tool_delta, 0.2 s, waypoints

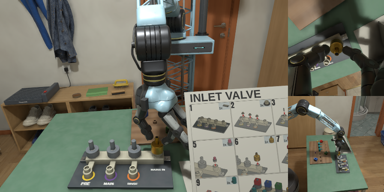R 20 357 480, 1 100 0, 86 -1 -51, 29, tips 0 -27 176, 30 123 158, 0 25 178, -30 124 157. Base. Camera 458, -2 42 91, 100 6 0

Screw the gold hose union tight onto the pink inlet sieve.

R498500500497501455501t500500500i500502498m500500501r500500500 B500500500
